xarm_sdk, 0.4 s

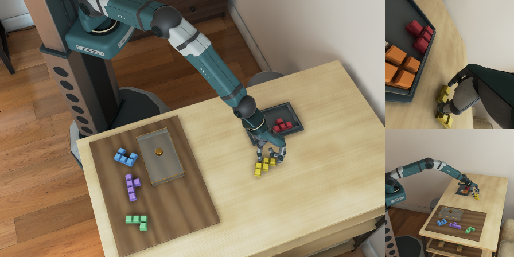R 783 -242 23, 6 -39 -92, 99 16 0, 32, tips 15 14 125, 15 79 125, 7 43 73. Base. Camera 788 -967 1372, -19 48 -86, 94 34 -2
arm.set_servo_cartesian([783.1, -242.4, 23.5, -179.9, 23.0, 99.5])
arm.set_gripper_position(281)
arm.move_thumb(14.8, 14.2, 124.8)
arm.move_index(15.0, 78.6, 125.3)
arm.move_middle(6.6, 43.4, 73.5)
base.move(0.0, 0.0, 0.0)

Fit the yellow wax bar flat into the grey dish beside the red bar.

arm.set_servo_cartesian([782.8, -246.6, 41.4, -180.2, 24.5, 100.4])
arm.set_gripper_position(285)
arm.move_thumb(15.0, 14.1, 124.8)
arm.move_index(15.0, 78.8, 125.3)
base.move(0.2, 0.0, 0.0)
